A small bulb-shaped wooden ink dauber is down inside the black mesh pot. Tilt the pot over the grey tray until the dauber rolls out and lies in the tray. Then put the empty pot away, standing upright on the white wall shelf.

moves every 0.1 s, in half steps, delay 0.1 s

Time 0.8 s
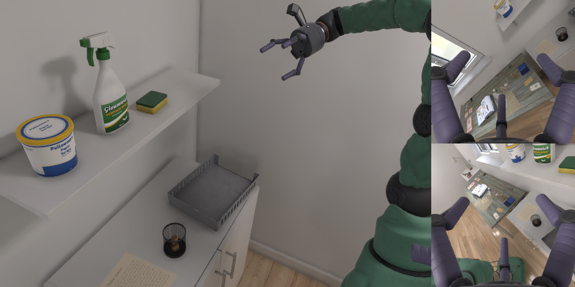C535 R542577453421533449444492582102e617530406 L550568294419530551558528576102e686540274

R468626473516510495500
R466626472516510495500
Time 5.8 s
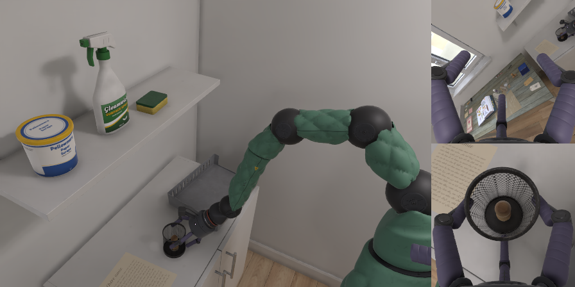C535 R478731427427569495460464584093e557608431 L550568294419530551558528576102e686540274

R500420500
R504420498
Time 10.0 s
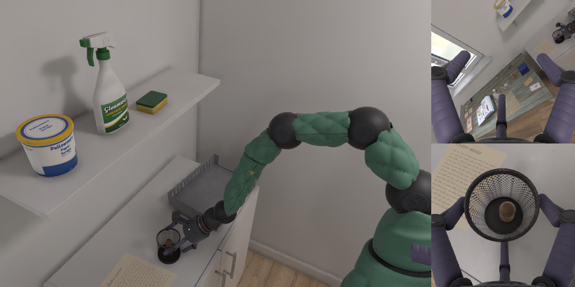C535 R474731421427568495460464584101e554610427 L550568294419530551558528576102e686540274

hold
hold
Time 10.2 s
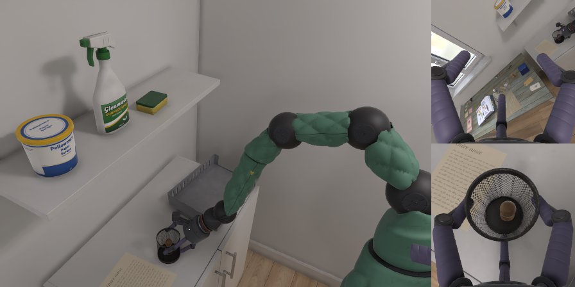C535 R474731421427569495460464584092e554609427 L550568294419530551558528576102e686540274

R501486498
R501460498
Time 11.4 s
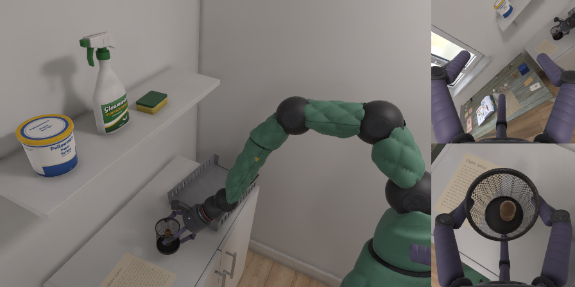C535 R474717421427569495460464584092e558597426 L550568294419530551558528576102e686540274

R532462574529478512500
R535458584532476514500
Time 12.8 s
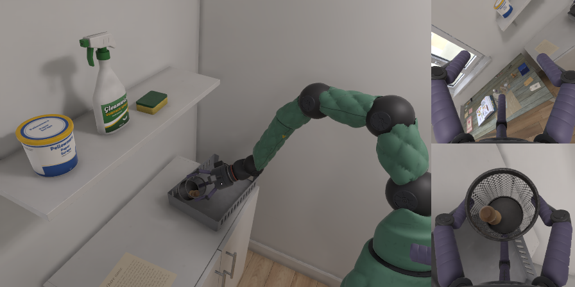C535 R492706471413550502451414512092e578598447 L550568294419530551558528576102e686540274

R525518569543484510500
R525520566543484510500
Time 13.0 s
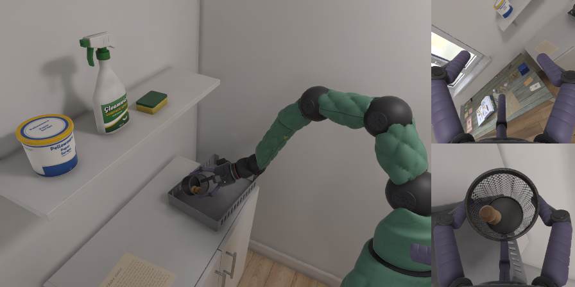C535 R494708477412547503453412499092e579602449 L550568294419530551558528576102e686540274

R526520562543484510500
R524520561543486510500
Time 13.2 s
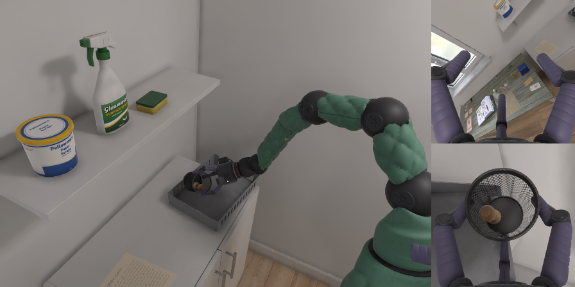C535 R496710483410544505456411485092e581607451 L550568294419530551558528576102e686540274

R522520557543488510500
R519520552544488508500
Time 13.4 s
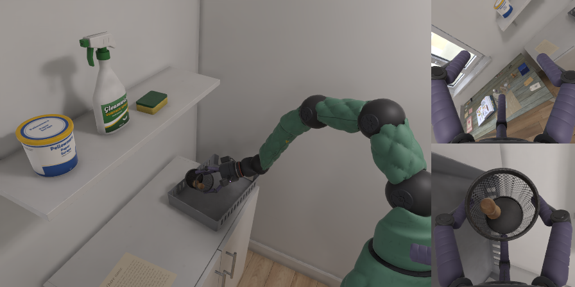C535 R498712488409541506459413472092e582612453 L550568294419530551558528576102e686540274

R518518546544488508500
R516516542544488508500
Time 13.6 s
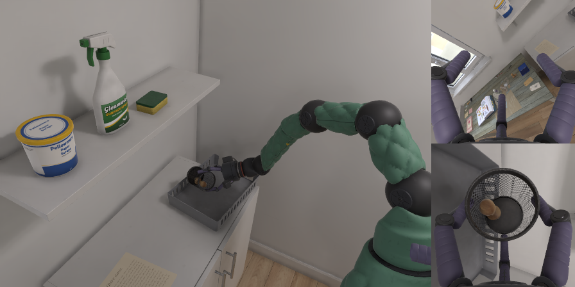C535 R500714493408538508463417460092e583616454 L550568294419530551558528576102e686540274

R514514538544490508500
R511510536545490507500
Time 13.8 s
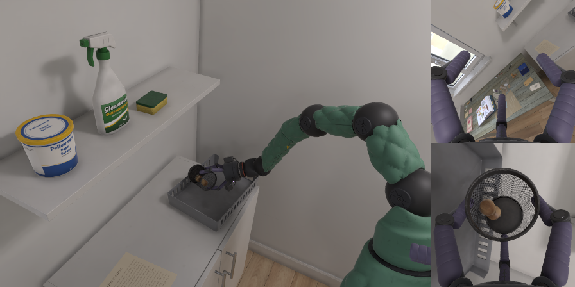C535 R501716496406534509466422447092e584621455 L550568294419530551558528576102e686540274

R506508532545492507500
R504504528545492507500
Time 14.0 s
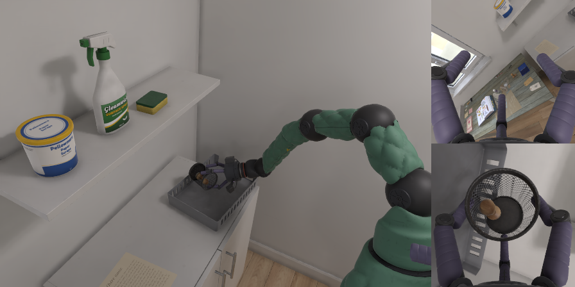C535 R502717500406531511470429436092e585624456 L550568294419530551558528576102e686540274

R499502522545492507500
R496496519545492507500
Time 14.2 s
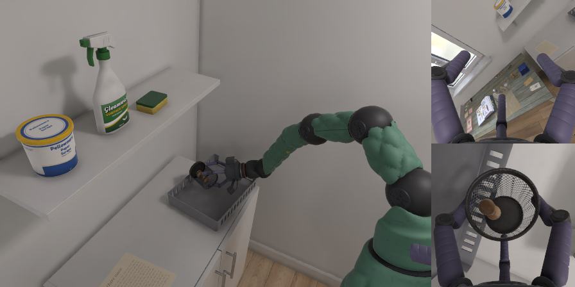C535 R502718502405528512472438427092e586628455 L550568294419530551558528576102e686540274

R491492516546494505500
R492490511546496505500e494522501
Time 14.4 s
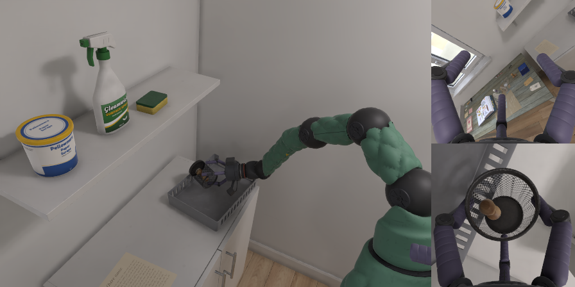C535 R501718504404524513475448418092e586631455 L550568294419530551558528576102e686540274

R490488507546496505500e494522498
R490488503545496504500
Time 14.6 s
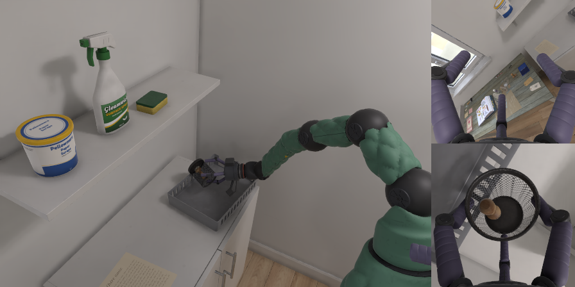C535 R500718505403521515477460411092e585632455 L550568294419530551558528576102e686540274

R492486501545496504500
R494486498540498503500
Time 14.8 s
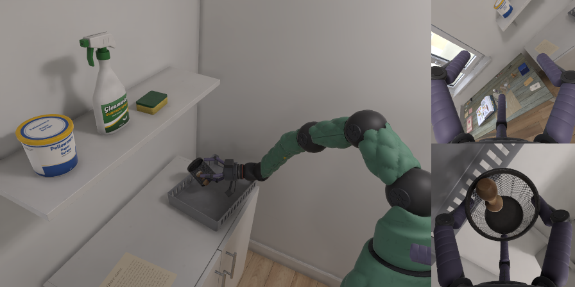C535 R499717505403518517479472406092e585634454 L550568294419530551558528576102e686540274

R497488498535498504500
R498490496528498503500
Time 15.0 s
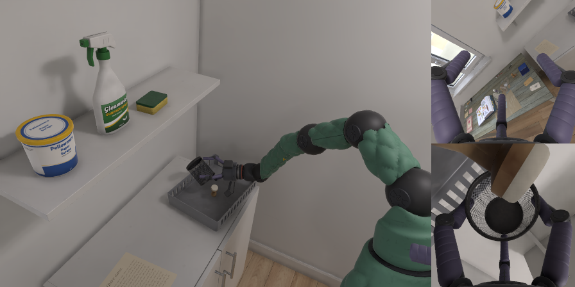C535 R498716505403515518480484403092e585635453 L550568294419530551558528576102e686540274

R500492497519498502500
hold
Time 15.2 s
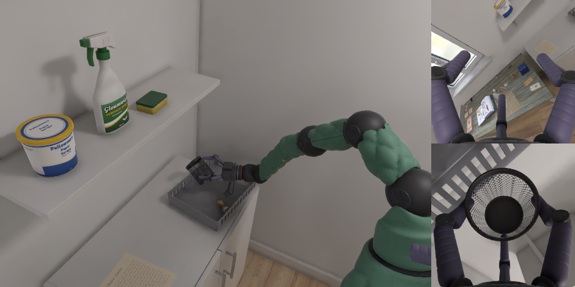C535 R498716505403513518480492402092e585636453 L550568294419530551558528576102e686540274

hold
hold
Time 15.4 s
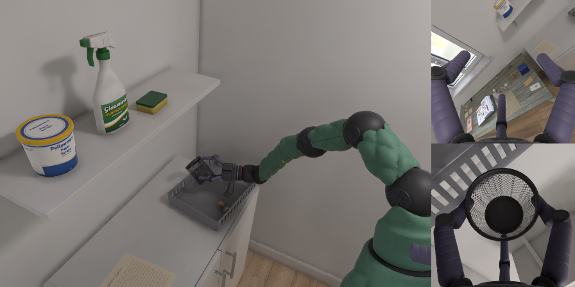C535 R498716505403513519481494402092e585636453 L550568294419530551558528576102e686540274

hold
hold
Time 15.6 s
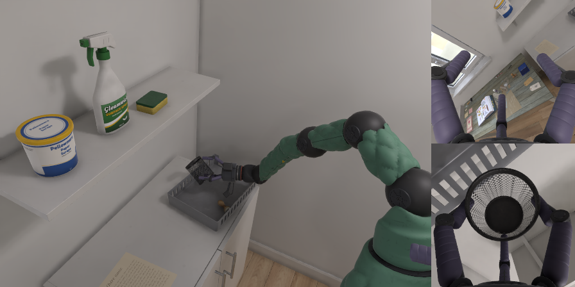C535 R498716505403513519481494402092e585636453 L550568294419530551558528576102e686540274

R504490498499500502500
R512466494487502500500
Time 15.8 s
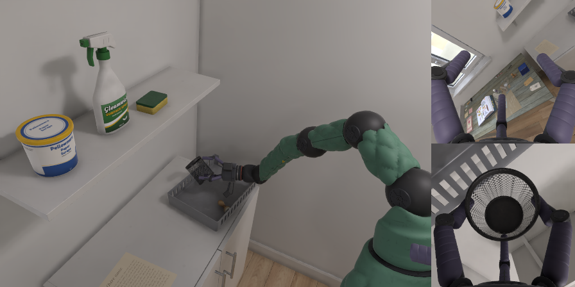C535 R498716505403512519481494402092e585636453 L550568294419530551558528576102e686540274

R520436490476506499500
R528406486464508498500
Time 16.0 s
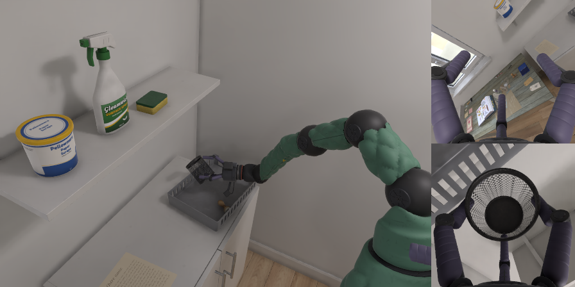C535 R499712505403514519479488403092e586630453 L550568294419530551558528576102e686540274

R533390483458508499500
R534384481456508499500
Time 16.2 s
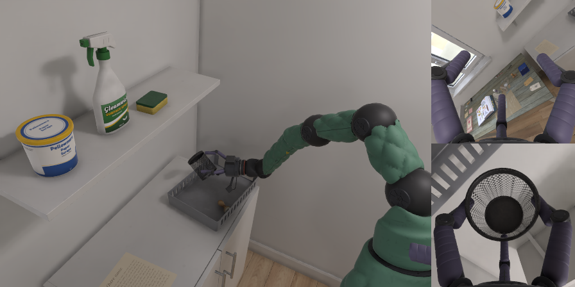C535 R501703503404517520476477406092e587619452 L550568294419530551558528576102e686540274

R534384481454510498500
R533384483453510499500
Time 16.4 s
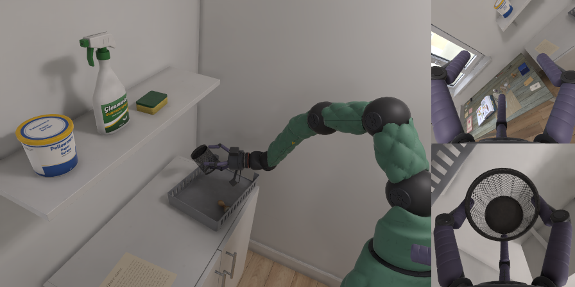C535 R504693502404520521473465410092e589607450 L550568294419530551558528576102e686540274

R533384483453512499500
R532384484454512501500
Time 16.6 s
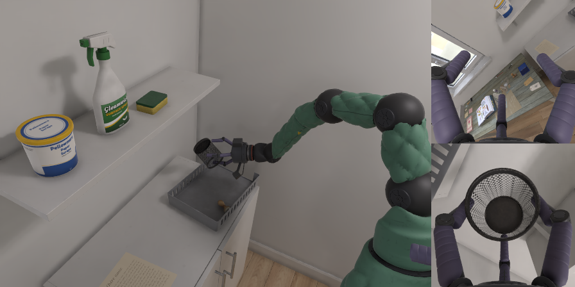C535 R507684501405523521470452417092e591596448 L550568294419530551558528576102e686540274

R530386483456514499500
R530386483456514499500
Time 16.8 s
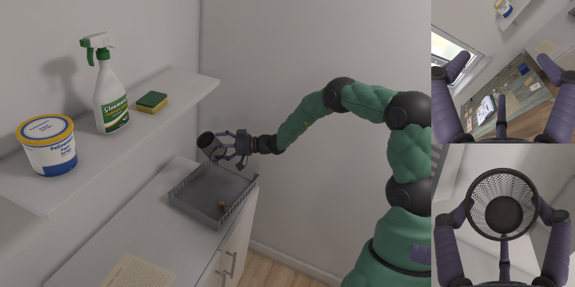C535 R510675499406527522466442426092e594586445 L550568294419530551558528576102e686540274

R529386484453516499500
R528388483453516499500
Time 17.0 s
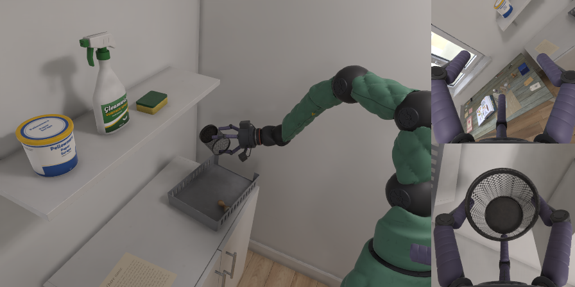C535 R512665498407530522463433436092e597576441 L550568294419530551558528576102e686540274

R526390485454516501500
R525392486456516499500
